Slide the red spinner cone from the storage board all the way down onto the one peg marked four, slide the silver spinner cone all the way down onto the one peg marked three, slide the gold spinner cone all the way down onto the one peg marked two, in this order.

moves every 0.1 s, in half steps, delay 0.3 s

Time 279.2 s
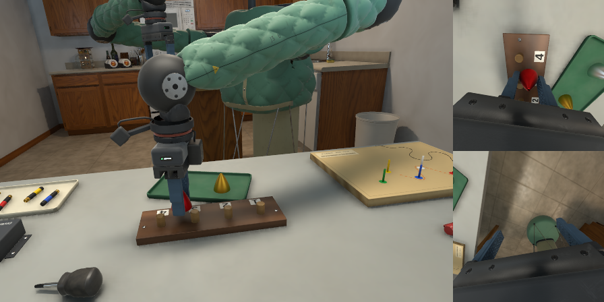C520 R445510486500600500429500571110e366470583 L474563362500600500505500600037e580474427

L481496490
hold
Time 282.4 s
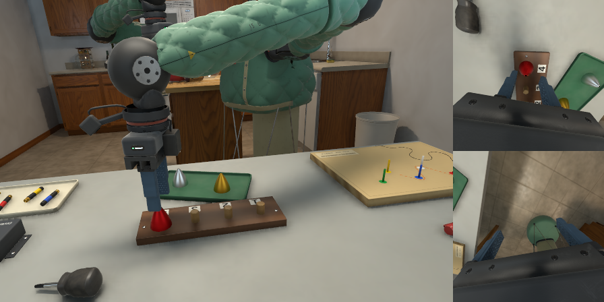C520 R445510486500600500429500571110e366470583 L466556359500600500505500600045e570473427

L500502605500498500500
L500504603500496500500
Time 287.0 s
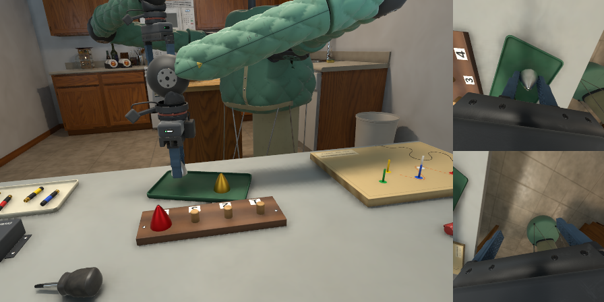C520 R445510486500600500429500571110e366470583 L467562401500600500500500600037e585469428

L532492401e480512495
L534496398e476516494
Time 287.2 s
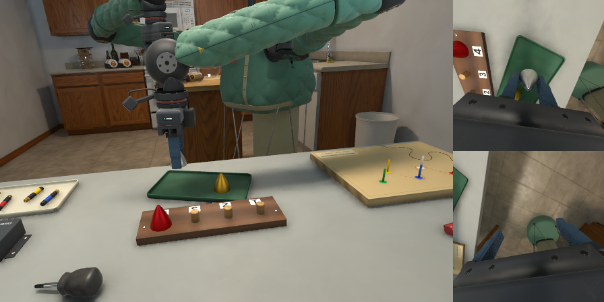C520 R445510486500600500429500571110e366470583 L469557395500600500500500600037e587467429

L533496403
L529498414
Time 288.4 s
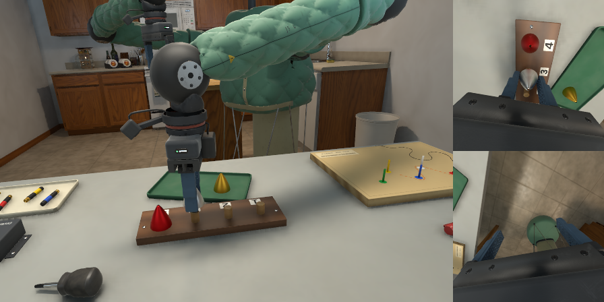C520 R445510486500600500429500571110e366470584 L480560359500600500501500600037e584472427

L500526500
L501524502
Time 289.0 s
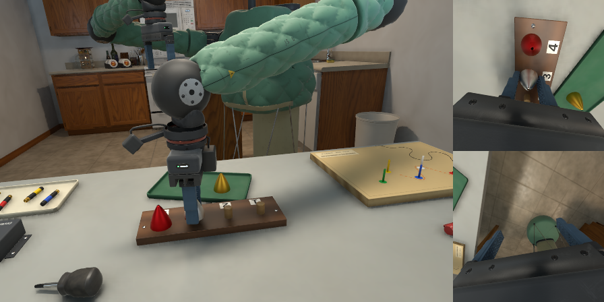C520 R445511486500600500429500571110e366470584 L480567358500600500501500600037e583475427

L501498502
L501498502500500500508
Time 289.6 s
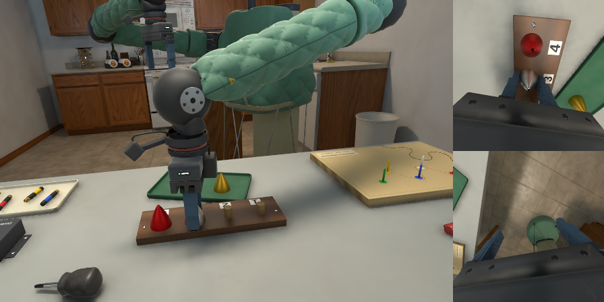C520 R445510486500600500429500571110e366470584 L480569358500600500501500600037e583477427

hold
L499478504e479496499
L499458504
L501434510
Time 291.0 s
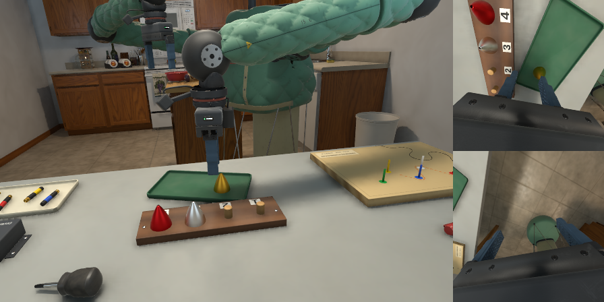C520 R445510486500600500429500571110e366470584 L489556386500600499501501600045e604472431

hold
hold
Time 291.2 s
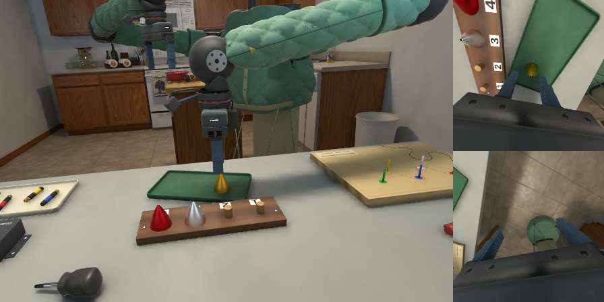C520 R445510486500600500429500571110e366470584 L491558391500600499501501600045e608474432

hold
hold
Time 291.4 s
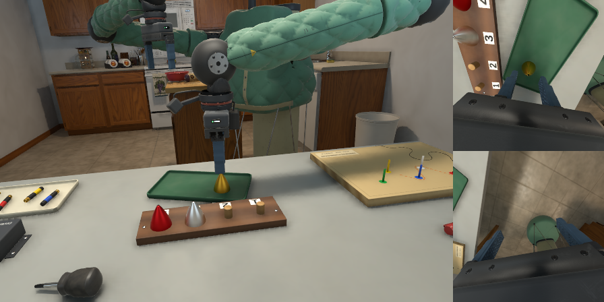C520 R445510486500600500429500571110e366470584 L492559393500600500501500600045e609475432

L501510504
L501526504
L501542504
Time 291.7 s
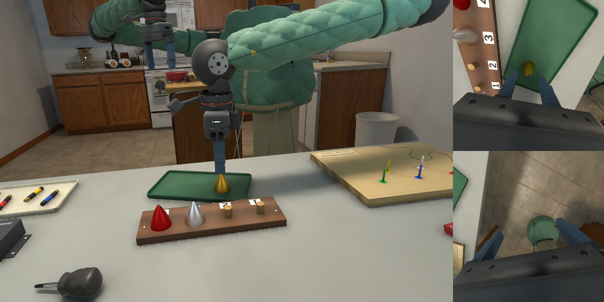C520 R445511486500600500429500571110e366470583 L492559393500600500501500600045e609475432

L501550502e477516491
L501542502501500502500e477514491
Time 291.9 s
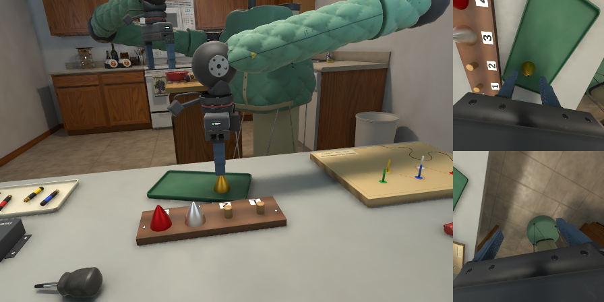C520 R445510486500600500429500571110e366470583 L492561393500600500501500600045e609475432

L501526502e480510493
L501510504
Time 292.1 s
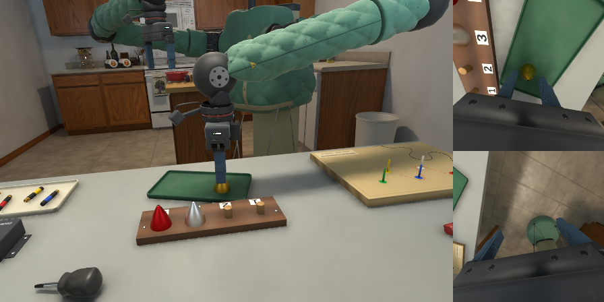C520 R445510486500600500429500571110e366470584 L492566393500600500501500600045e609477432

L501500504
hold
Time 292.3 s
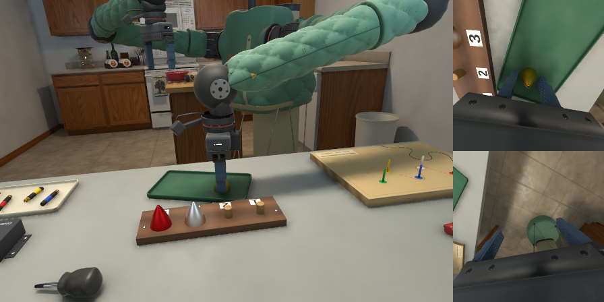C520 R445510486500600500429500571110e366470583 L492571393500600500501500600045e608478431

L501496502500500500497
L501496502500500500496
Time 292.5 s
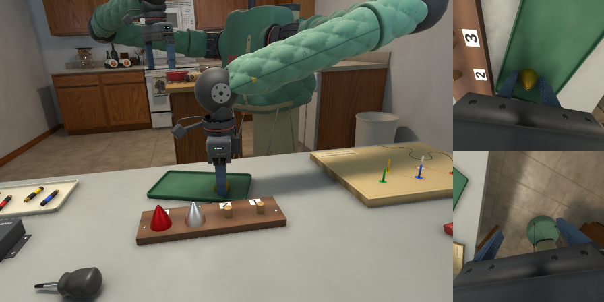C520 R445511486500600500429500571110e366470584 L492572393500600500501500600045e607478431

hold
L501496502500500500497
hold
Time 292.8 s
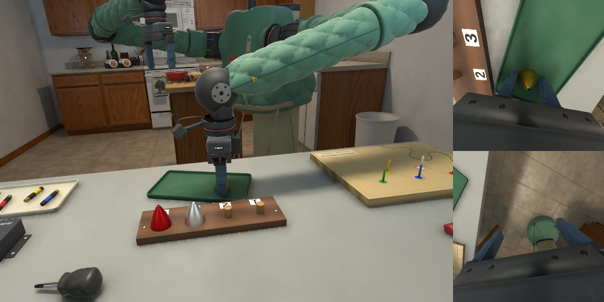C520 R445510486500600500429500571110e366470584 L492572393500600500501500600045e608478431

L501496504500500500497
hold
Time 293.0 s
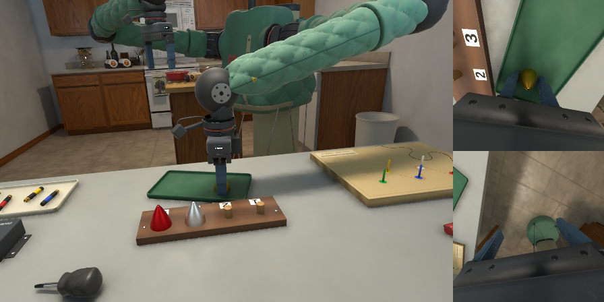C520 R445510486500600500429500571110e366470584 L492572393500600500501500600041e608478431

hold
hold
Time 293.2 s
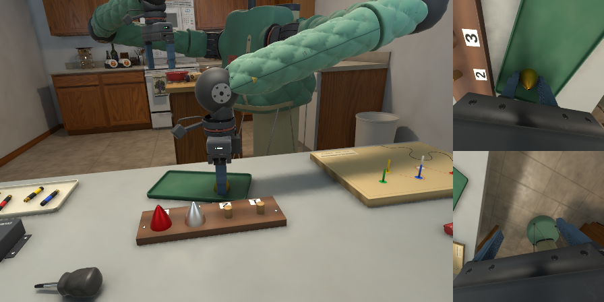C520 R445510486500600500429500571110e366470584 L492572393500600500501500600038e608478431

L501496502
L501490502
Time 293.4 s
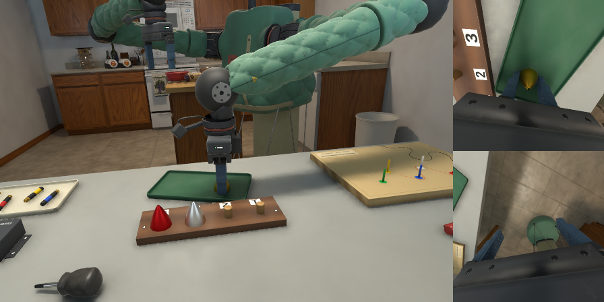C520 R445510486500600500429500571110e366470584 L492571393500600500501500600036e608478431

L501478502
L499462502
L500442500
L501428489
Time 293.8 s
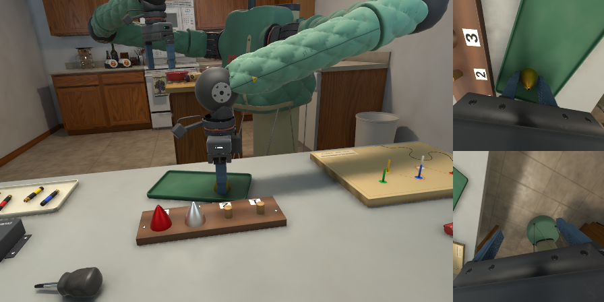C520 R445511486500600500429500571110e366470583 L492571393500600500501500600036e608478431

L505436457e481482497
L510456425499498498500
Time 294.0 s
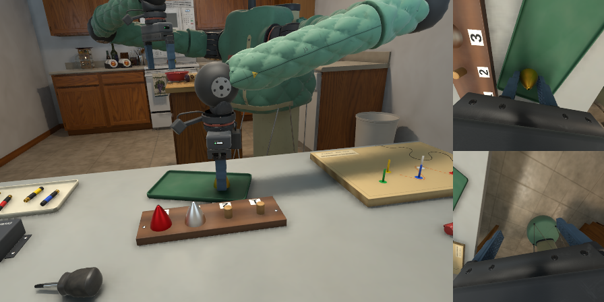C520 R445511486500600500429500571110e366470583 L492568393500600500501500600036e608478432

L510476404
L511492400
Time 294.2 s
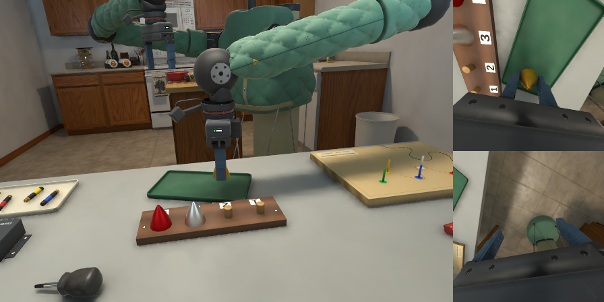C520 R445510486500600500429500571110e366470584 L492561391499600500501500600036e610476432

L510502411e449504486
L509508423
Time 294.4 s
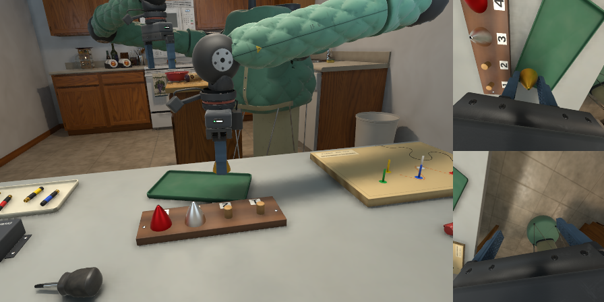C520 R445510486500600500429500571110e366470584 L493556384500600500500500600036e608474432

L506516453
L503524481
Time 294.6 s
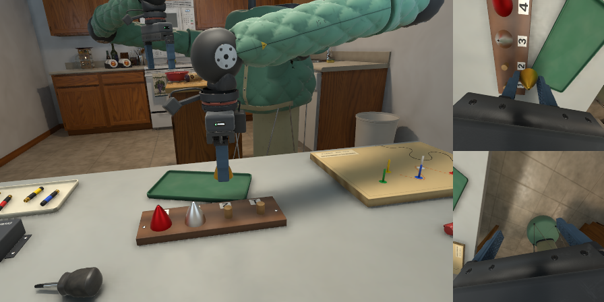C520 R445511486500600500429500571110e366470583 L494555373500600501500499600036e605475431

L501516498
hold
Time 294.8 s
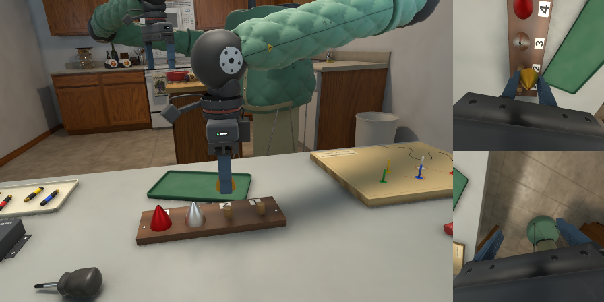C520 R445511486500600500429500571110e366470583 L495557364500600501500499600036e601475430

L501496504498500501500
hold
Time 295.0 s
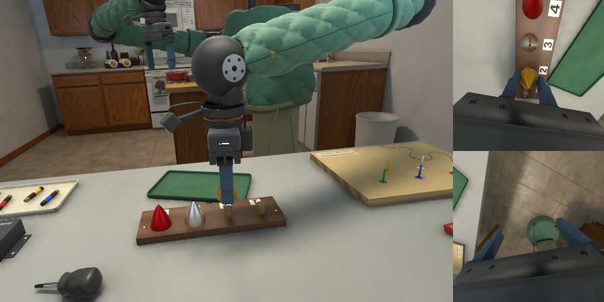C520 R445511486500600500429500571110e366470584 L495560361500600501500499600036e600476429

L501496502
hold
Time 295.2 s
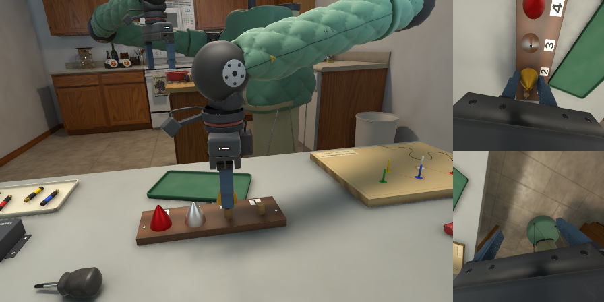C520 R445510486500600500429500571110e366470584 L495561361500600501500499600036e599476429

L501498502
L501506502
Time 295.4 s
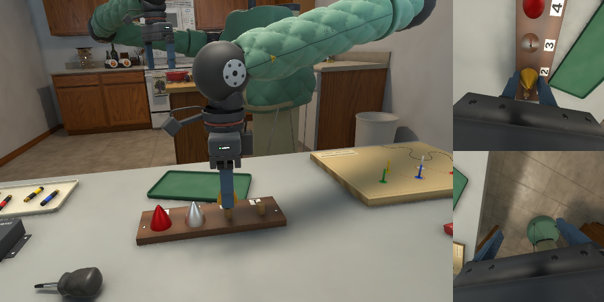C520 R445510486500600500429500571110e366470584 L495561361500600500500500600036e600476429

L501516502
L501522502
L501524502
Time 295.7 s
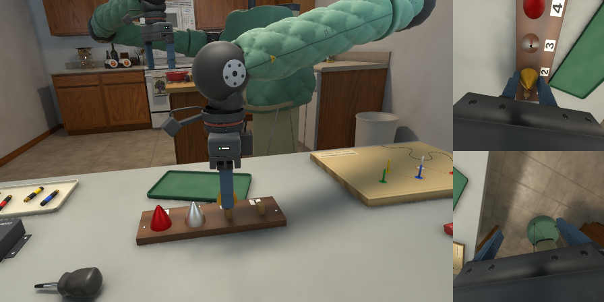C520 R445510486500600500429500571110e366470584 L495561361500600500500500600036e600477429

L501520502
L501514504
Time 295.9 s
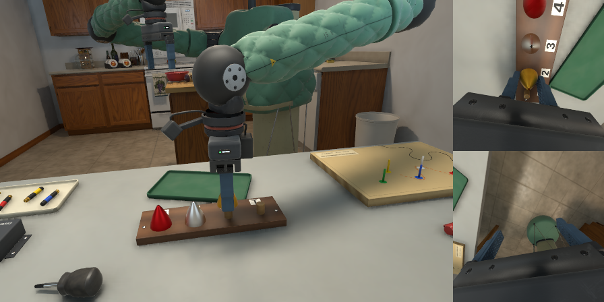C520 R445510486500600500429500571110e366470584 L495563361500600500500500600036e599477429

L501508504
L501502504e476504494
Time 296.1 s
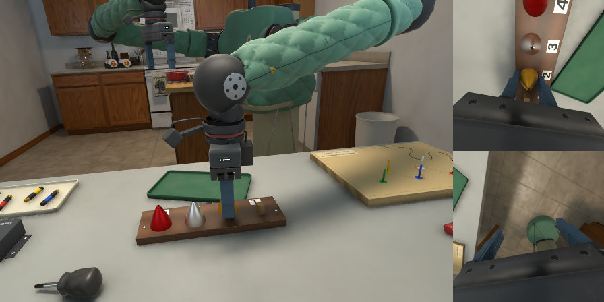C520 R445510486500600500429500571110e366470584 L495566361500600500500500600036e599479429

L499498502
L499496502500500500509
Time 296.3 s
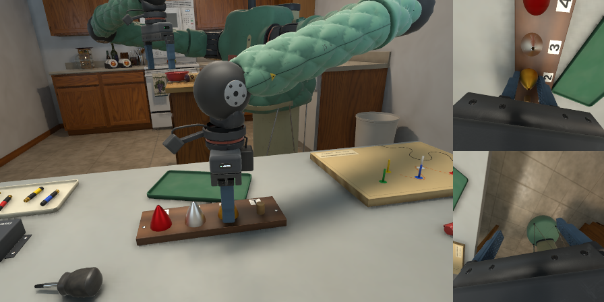C520 R445511486500600500429500571110e366470584 L495568361500600500500500600036e599479429

hold
hold
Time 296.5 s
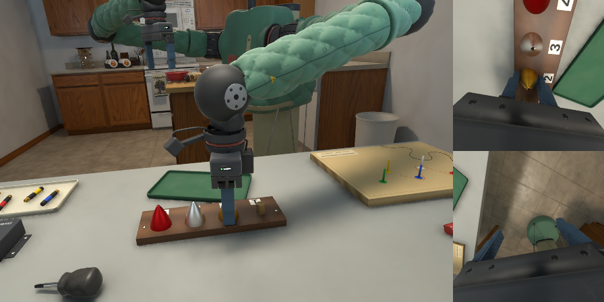C520 R445510486500600500429500571110e366470584 L496569361500600500500500600036e598479429

hold
L501496504
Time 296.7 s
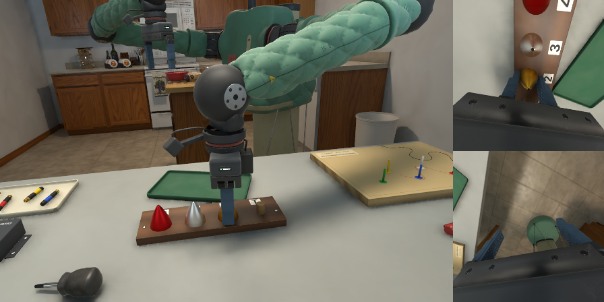C520 R445510486500600500429500571110e366470584 L495569361500600500500500600040e598479429

hold
hold
hold
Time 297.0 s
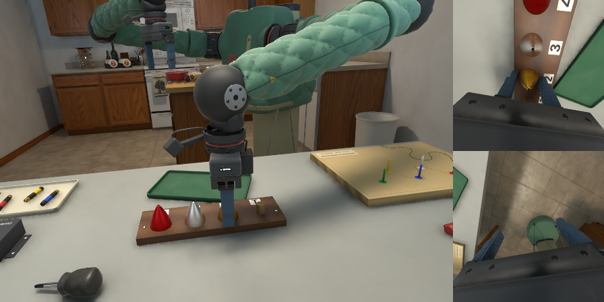C520 R445510486500600500429500571110e366470584 L495569361500600500500500600045e598479429

L501478502
L501456502498500501535
L499432504
L502414508e490474501
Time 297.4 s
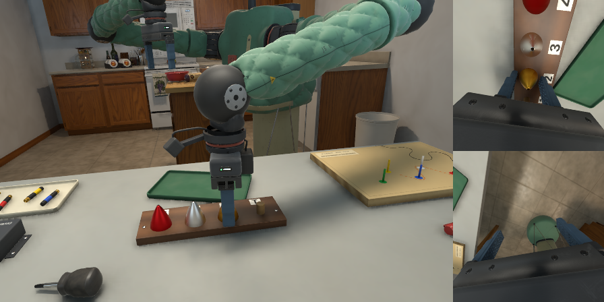C520 R445510486500600500429500571110e366470584 L495569361500600500500500600045e598479429

L507408519
L510408532
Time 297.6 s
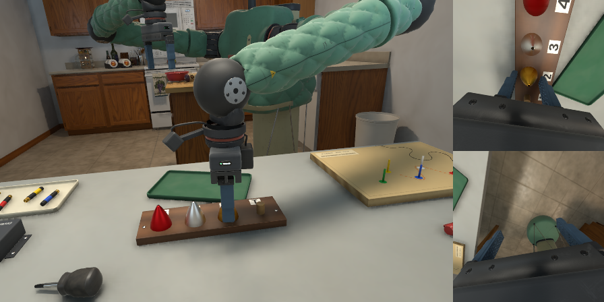C520 R445511486500600500429500571110e366470584 L495565361500600500500500600054e599478429

L517418549
L519430559e525482510
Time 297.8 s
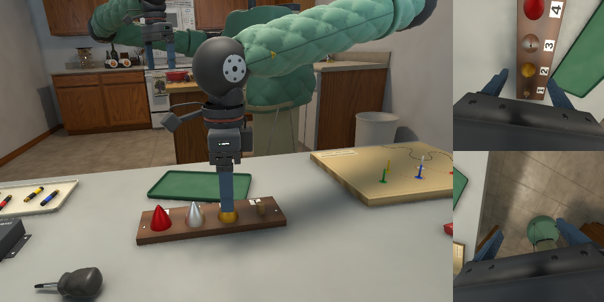C520 R445510486500600500429500571110e366470584 L495557361500600499500501600080e601475430

L520448553501500498500
L514464540
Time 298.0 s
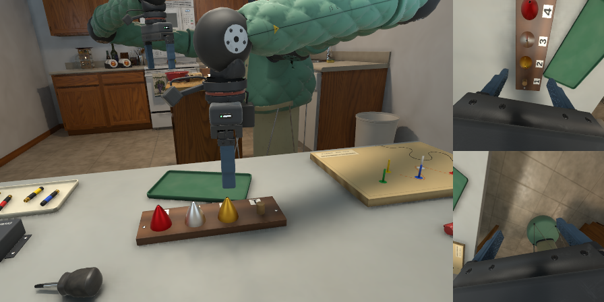C520 R445510486500600500429500571110e366470584 L497547364500600499500501600080e604472431

L507482521
hold
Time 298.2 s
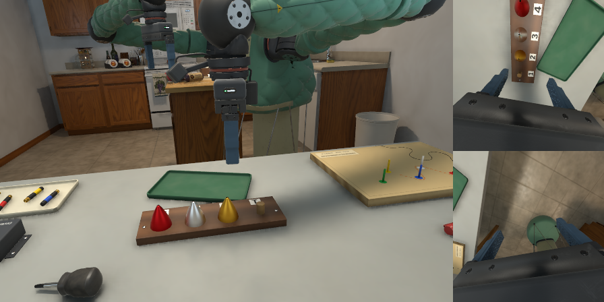C520 R445510486500600500429500571110e366470584 L499540370500600499500501600080e610470433

L499496504
hold
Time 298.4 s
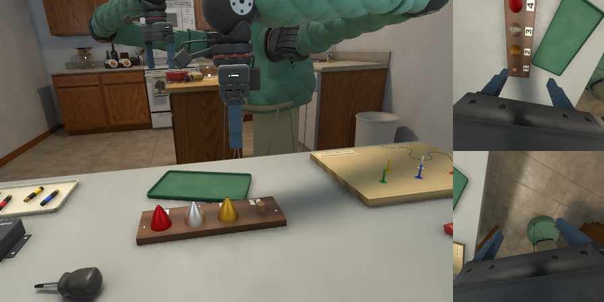C520 R445510486500600500429500571110e366470584 L500536374500600499500501600080e612469434

hold
hold
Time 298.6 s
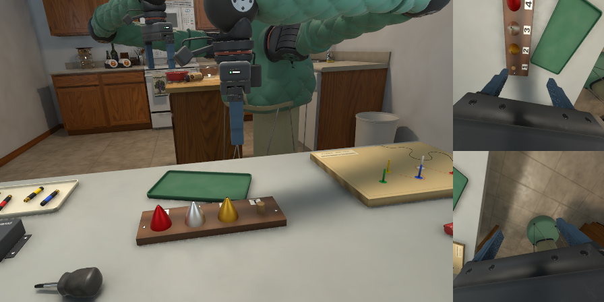C520 R445510486500600500429500571110e366470584 L501536375501600500500500600080e613469434

hold
L501496502
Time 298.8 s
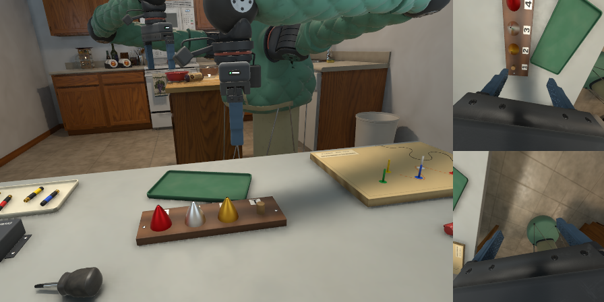C520 R445511486500600500429500571110e366470583 L501536375501600500500500600080e613469434

hold
hold
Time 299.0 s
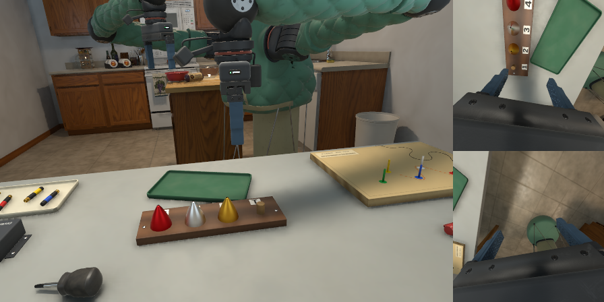C520 R445510486500600500429500571110e366470584 L501536375501600500500500600080e613469434

hold
hold
